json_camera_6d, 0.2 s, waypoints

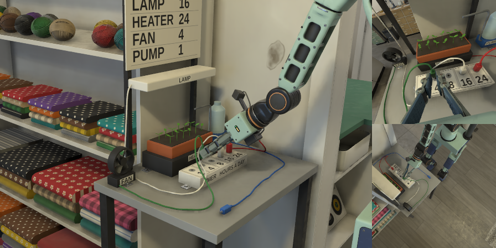R 64 75 1266, -61 49 62, 60 -23 77, 14. Camera 538, 2 -95 -30
{"arm": {"position": [0.064, 0.075, 1.266], "rotation": [-0.517, -0.843, 0.151, 0.598, -0.229, 0.768], "gripper": 0.014}}

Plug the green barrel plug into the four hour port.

{"arm": {"position": [0.064, 0.077, 1.266], "rotation": [-0.517, -0.842, 0.150, 0.597, -0.229, 0.769], "gripper": 0.000}}
